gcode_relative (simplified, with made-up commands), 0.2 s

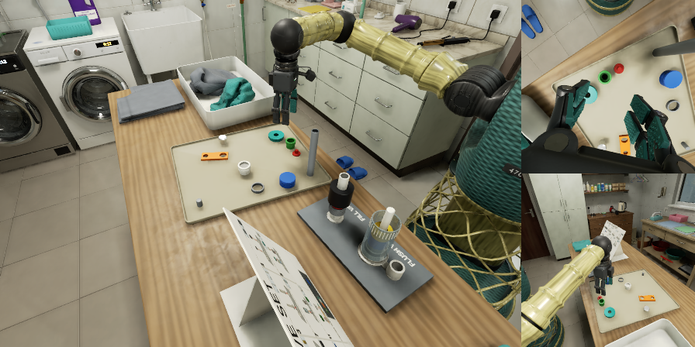R 565 -556 144, 0 1 -100, 86 51 1, 70. Camera 1102 39 612, -43 -60 -67, -79 61 -3

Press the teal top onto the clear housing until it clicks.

G91 G1 X-8.6 Y-34.0 Z-30.7 A-0.1 B-0.2 C3.3 S69.7
